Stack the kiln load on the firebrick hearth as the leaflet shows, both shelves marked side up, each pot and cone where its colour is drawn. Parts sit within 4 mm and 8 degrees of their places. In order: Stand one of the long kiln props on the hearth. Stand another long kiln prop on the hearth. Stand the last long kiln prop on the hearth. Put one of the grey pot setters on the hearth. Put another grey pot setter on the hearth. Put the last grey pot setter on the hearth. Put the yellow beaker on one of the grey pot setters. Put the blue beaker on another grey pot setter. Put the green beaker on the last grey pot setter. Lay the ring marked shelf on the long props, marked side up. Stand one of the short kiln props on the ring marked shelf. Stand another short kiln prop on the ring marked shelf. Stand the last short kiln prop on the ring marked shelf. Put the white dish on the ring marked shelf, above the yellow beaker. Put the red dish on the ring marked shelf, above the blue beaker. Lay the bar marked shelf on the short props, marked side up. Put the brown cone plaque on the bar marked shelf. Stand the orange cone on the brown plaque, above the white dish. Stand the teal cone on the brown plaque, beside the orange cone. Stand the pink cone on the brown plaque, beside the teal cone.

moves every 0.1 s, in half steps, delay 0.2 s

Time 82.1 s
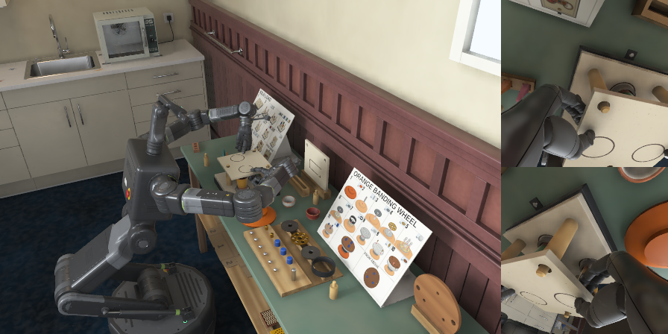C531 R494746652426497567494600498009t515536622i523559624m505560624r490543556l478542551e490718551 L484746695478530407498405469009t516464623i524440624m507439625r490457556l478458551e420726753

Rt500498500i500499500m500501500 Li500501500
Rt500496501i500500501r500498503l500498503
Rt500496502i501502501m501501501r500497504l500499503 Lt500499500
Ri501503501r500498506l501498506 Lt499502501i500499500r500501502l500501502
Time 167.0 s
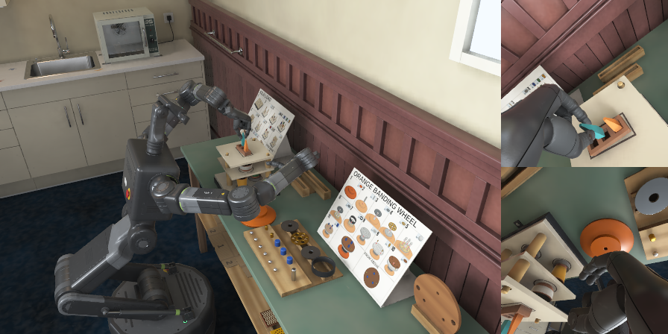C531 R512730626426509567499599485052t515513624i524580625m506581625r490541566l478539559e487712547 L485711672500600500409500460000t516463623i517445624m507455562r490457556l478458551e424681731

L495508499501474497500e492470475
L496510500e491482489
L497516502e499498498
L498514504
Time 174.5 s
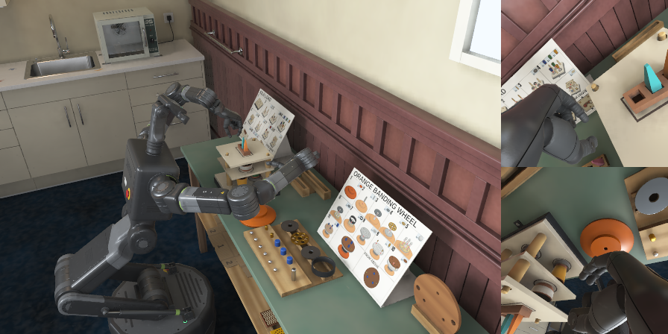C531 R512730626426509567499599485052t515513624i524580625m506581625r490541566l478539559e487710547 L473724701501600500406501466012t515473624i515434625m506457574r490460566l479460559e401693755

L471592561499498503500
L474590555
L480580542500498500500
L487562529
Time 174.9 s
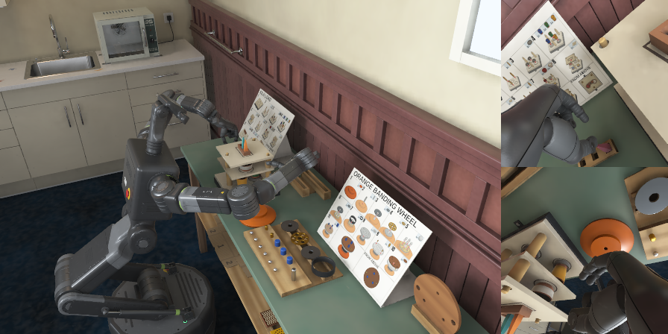C531 R512729626426509567499599485052t515513624i524580625m506581625r490541566l478539559e487710547 L467743715500600500407500464012t515473624i515434625m506457574r490460566l479460559e389705763

L492538514
L496518505
hold
hold
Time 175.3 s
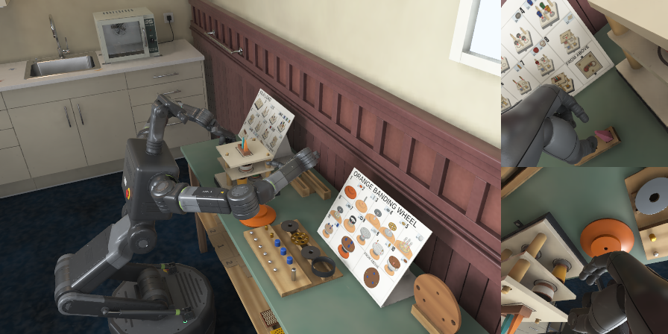C531 R512730626426509567499599485052t515513624i524580625m506581625r490541566l478539559e487710547 L464756722500600500407500463012t515473624i515434625m506457574r490460566l479460559e382713766

hold
hold
hold
L499496498
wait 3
L498516501t500499500i500501500
L497534499498498501500t500496500i500503500
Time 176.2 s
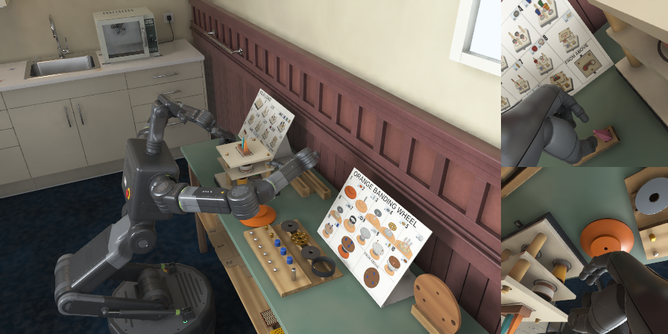C531 R512730626426509567499599485052t515513624i524580625m506581625r490541566l478539559e487710547 L464757722500600500407500463012t515473624i515434625m506457574r490460566l479460559e382713766

L497546499t500499500i500500501
L499542498500500500500t500499500i500501500
L498530501t500495499i500505499m500500499r500500499l500500499
L497518499t500497501i500505500m500500501r499500500l500501500e502500499
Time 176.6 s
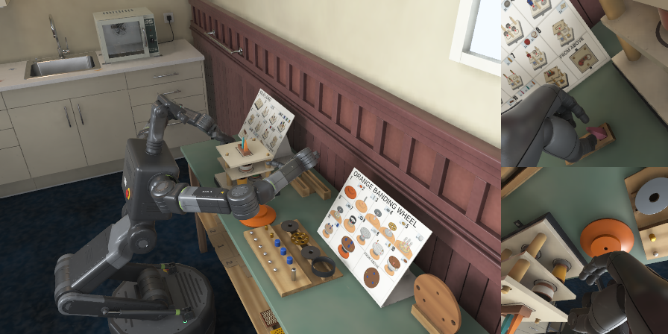C531 R512730626426509567499599485052t515513624i524580625m506581625r490541566l478539559e487710547 L464763722500600500407499462010t515471624i515435626m506457574r490460566l479460559e382716766

Lm500500501r500500501
L499500498t500498501i500503501r500500501
Lt500495500i500504500
Lt501494498i501506498m500500499r500500499
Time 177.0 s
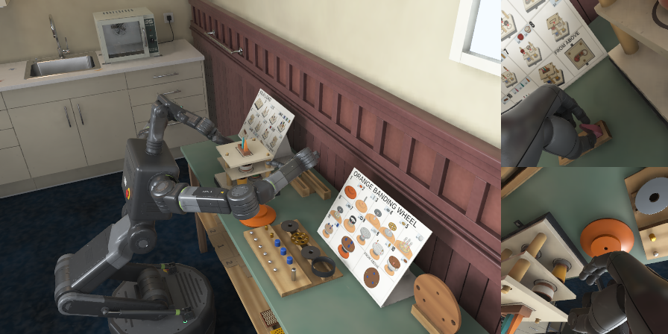C531 R512729626426509567499599485052t515513624i524580625m506581625r490541566l478539559e487710547 L464767722500600500407500463005t515468625i516439626m506457574r490460566l478461559e382717766

Lt500497500i500502500m500499500r500500499
L498484501t500496499i501504499
L498462501t500491497i501509497m500500498r500500498l501499498
L501434497t501488496i502513495m500500497r500500497l501499497
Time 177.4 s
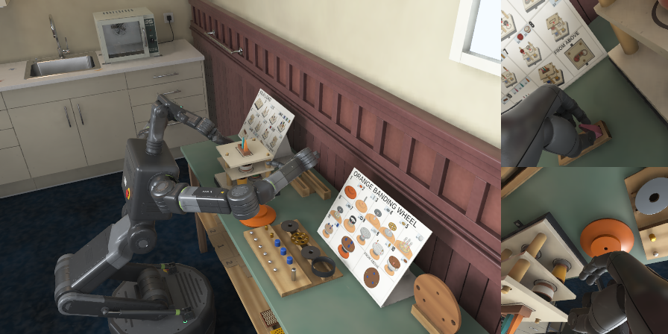C531 R512730626426509567499599485052t515513624i524580625m506581625r490541566l478539559e487710547 L464767722500600500407500463001t515465625i516442626m506456574r490460566l478461559e382717766

L502410492t501490497i502510497m500500497
L505396481500502500500t501489496i502511496m500500497r500500497l501500498
L509392472t502488496i502512496m500500497r500500497l501500498e529446483
L516392463500502500500t501489496i501511496m500500497l500500498
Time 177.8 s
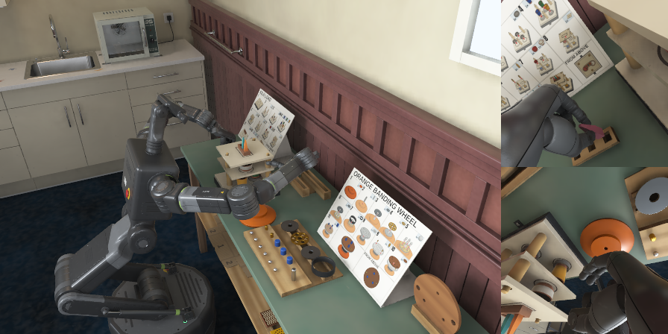C531 R512729626426509567499599485052t515513624i524580625m506581625r490541566l478539559e487710547 L465754721500600500407500463000t515464624i516444625m506456571r490460563l479460557e383713766

L519396457500502500500m500500497r500500497l500500498
L521400448500504500500
L524404442t502490497i502510496m500500497r500499497l500499498
L527410436500504500500e557438455
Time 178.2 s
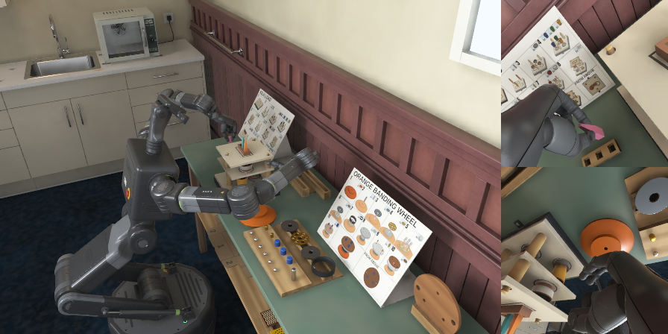C531 R512730626426509567499599485052t515513624i524580625m506581625r490541566l478539559e487710547 L468733713500600500407500464000t515464624i516444625m506456568r490460560l479460554e390702762

L530416429t502489497i502511496m500500497l500499498e557434446
L531426422500502500500t502488496m500500497r499499499
L534438415500502500500
L534456415i502512496m500499498r500499499l500499499
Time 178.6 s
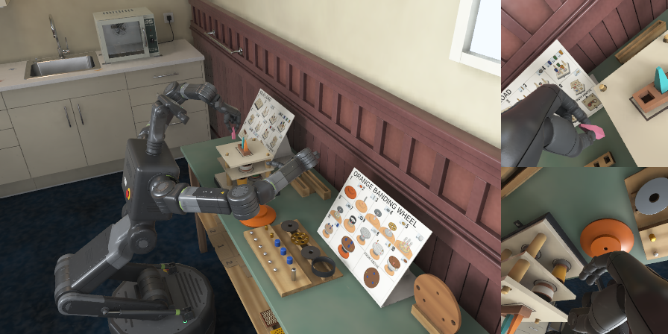C531 R512730626426509567499599485052t515513624i524580625m506581625r490541566l478539559e487710547 L474716700500600500406500466000t515464624i516444625m506456565r490459557l478459552e401690753

L534474420499502498500t501488496r500499499
L527496436499502498500
L519514454t501489497r500499499e530492468
L509518476t501490497i501511496
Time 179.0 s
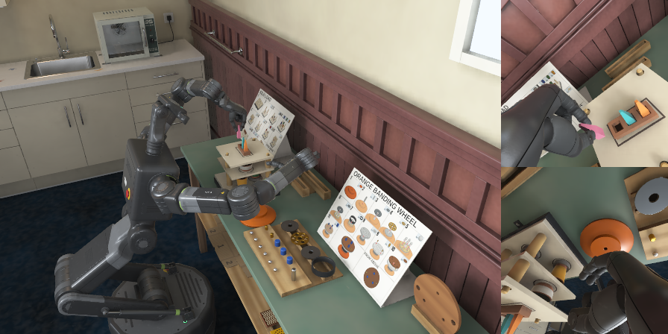C531 R512730626426509567499599485052t515513624i524580625m506581625r490541566l478539559e487710547 L481708684500600500405500468000t515463624i517444626m506455562r490458556l478458551e413681741

L501510490t502491497i501509496
Lt502492497i501508497
Lt501493498i501506498m500501501
Lt501491497i501509497r500500501
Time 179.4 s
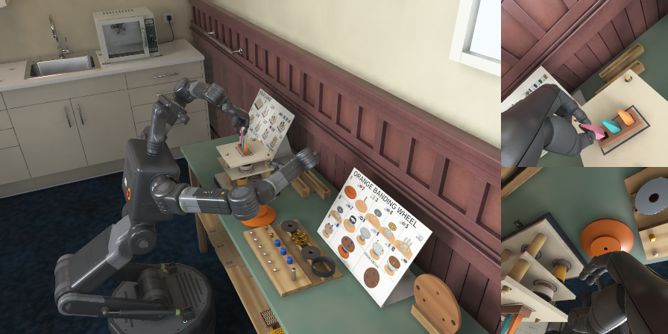C531 R512730626426509567499599485052t515513624i524580625m506581625r490541566l478539559e487711547 L483711679500600500405500468000t515464624i516444625m506455562r490457556l478458551e417680736

Lt501488496i501512496
Li502512495
L498498504r499500499
Lt502488496m500499499
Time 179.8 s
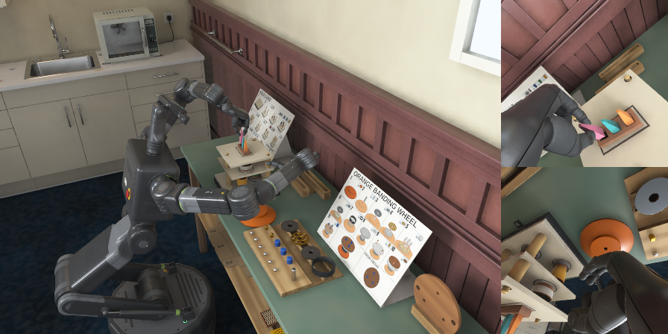C531 R512730626426509567499599485052t515513624i524580625m506581625r490541566l478539559e487711547 L483711679500600500405500468000t515464624i516444625m506456563r490457556l478458551e417680736

Li502512496
L497498502
hold
hold
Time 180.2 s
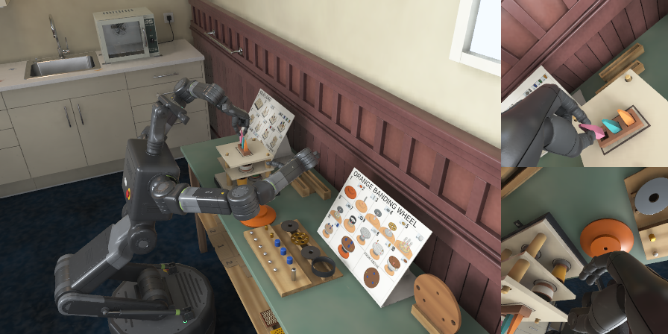C531 R512730626426509567499599485052t515513624i524580625m506581625r490541566l478539559e487711547 L483711679500600500405500468000t516464624i516444625m506455563r489457556l478458551e417680737

L496504500502494496500
L495510499503488494500
L495514499
L496514500
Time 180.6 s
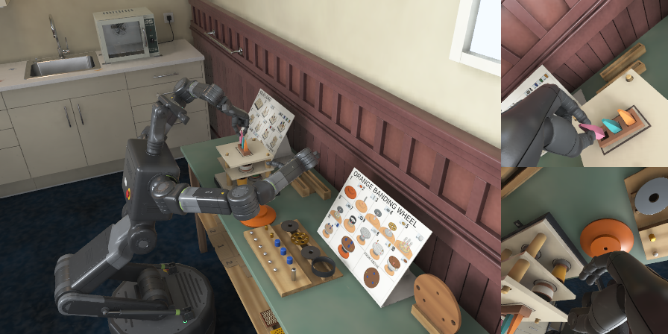C531 R512730626426509567499599485052t515513624i524580625m506581625r490541566l478539559e487711547 L483712679501600501406501466000t516464624i516444625m506455562r489457556l478458551e417680737

L497516502500498500500
L497516502
L498514501
L498510501t501491497i501509497
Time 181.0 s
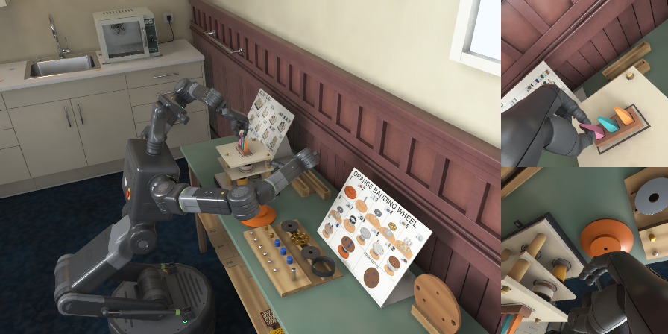C531 R512730626426509567499599485052t515513624i524580625m506581625r490541566l478539559e487711547 L483715679503600501407503462000t516464624i516444625m506455562r489457556l478458551e418680737

Lt500497499i500503499
L497500502t500501500i500499500
Lt500501500i500499500
Lt500502500i500498500
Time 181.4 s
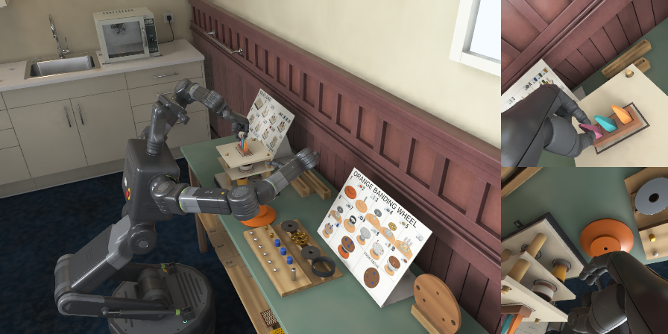C531 R512730626426509567499599485052t515513624i524580625m506581625r490541566l478539559e487711547 L483717679503600501407503462001t515465624i516443625m506455562r489457556l478458551e418681737

Lt500502500i500498500
Lt500505500i499494500m500500502r500501501l500501501
Lm500503504r501503503
Lt500503500m500501504r500502506l500501504
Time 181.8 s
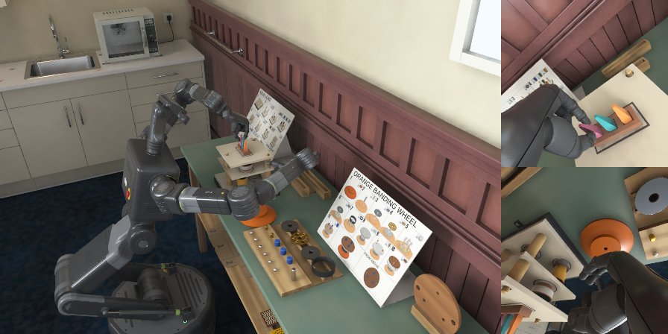C531 R512730626426509567499599485052t515513624i524580625m506581625r490541566l478539559e487711547 L483717679503600501407503462004t515467624i516441625m506455562r489457556l478458551e418681737

Lm500501507l501501504
Lm500500505r500500503l501501506
Lm500500503r500500502
Lm500500502r500500502l501501504
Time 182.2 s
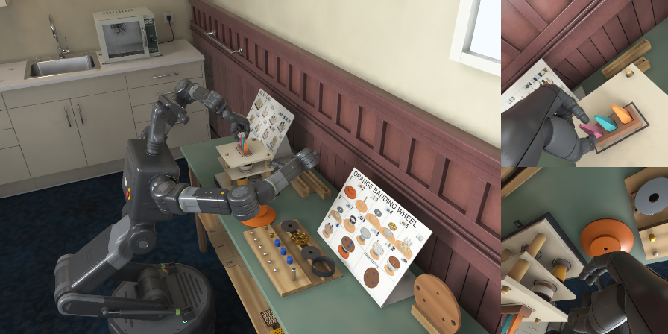C531 R512730626426509567499599485052t515513624i524580625m506581625r490541566l478539559e487711547 L483717679503600501407503462009t515470624i515436626m506457569r490460561l478460555e418681737

Lm500500502r500500502l500500502
Lr500500502
Lm500500502r500500502l500500501
L498486501m500500502r500500502
L498466501
L494450501
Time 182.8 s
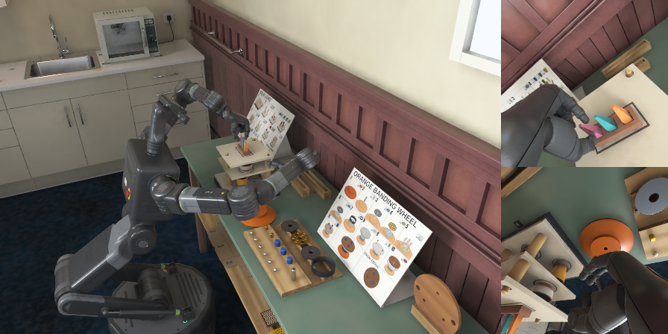C531 R512730626426509567499599485052t515513624i524580625m506581625r490541566l478539559e487711547 L483717679503600501407503462009t515471624i515436626m506457572r490460565l478461559e418681737

L485444506
L465448516t500506500i500494500
L441456530t500511500i500489500e454486524
L418466538t500515500i500485500e437492539
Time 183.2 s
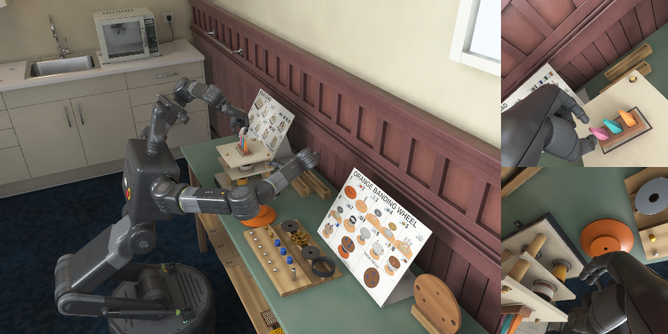C531 R512730626426509567499599485052t515513624i524580625m506581625r490541566l478539559e487711547 L482710679503600501407503462009t515471624i515436626m507457574r490460566l478461560e417679736

L406472545e429500546
L400482547e428510547
L398486548
L402494546
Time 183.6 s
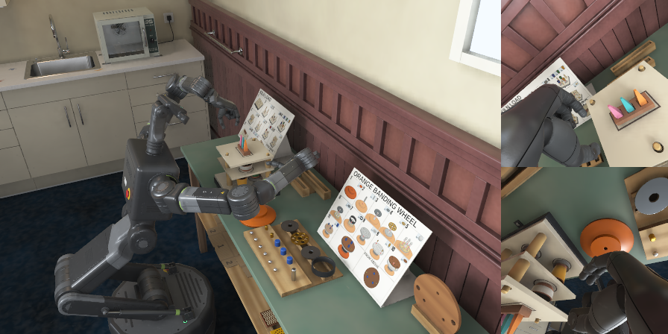C531 R512730626426509567499599485052t515513624i524580625m506581625r490541566l478539559e487710547 L469702686503600501407503462030t515484624i515422626m507457574r490460566l478461560e406677742

L411502542
L430512534
L451518524
L472518512
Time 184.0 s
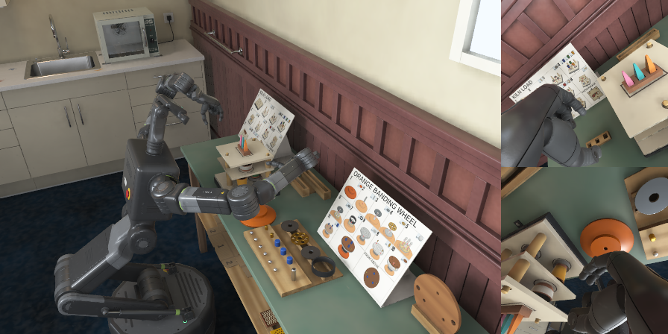C531 R512729626426509567499599485052t515513624i524580625m506581625r490541566l478539559e487711547 L450701695503600501407504462033t515487624i515420626m507457574r490460566l478461560e391681751

hold
L496502500
hold
hold
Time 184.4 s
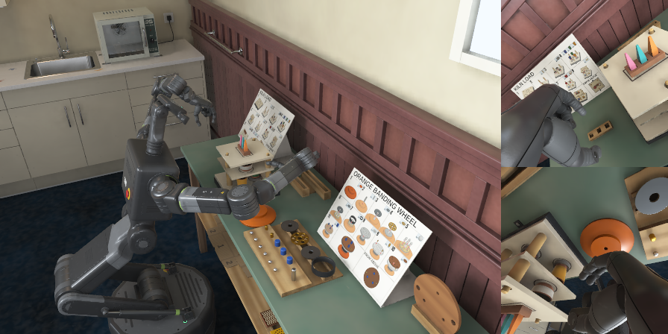C531 R512730626426509567499599485052t515513624i524580625m506581625r490541566l478539559e487711547 L443705698503600501407503462033t515487624i515420626m507457574r490460566l478461560e386685755

hold
hold
hold
hold
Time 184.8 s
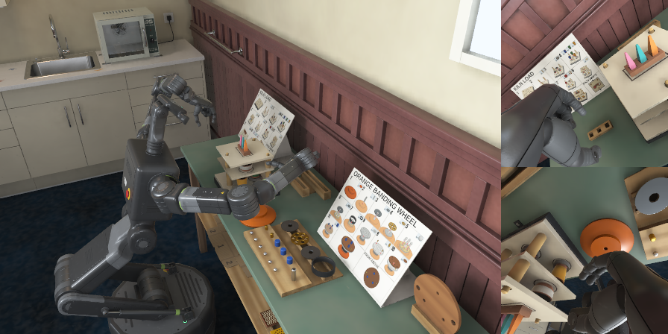C531 R512730626426509567499599485052t515513624i524580625m506581625r490541566l478539559e487711547 L443705698503600501407503462033t515487624i515420626m507457574r490460566l478461560e386685755

hold
hold
hold
hold
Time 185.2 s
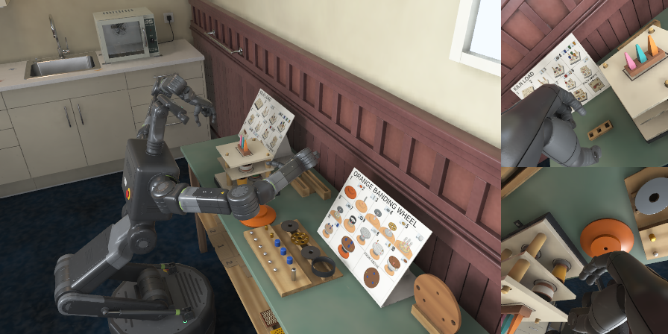C531 R512730626426509567499599485052t515513624i524580625m506581625r490541566l478539559e487711547 L443705698503600501407503462033t515487624i515420626m507457574r490460566l478461560e386685755

done
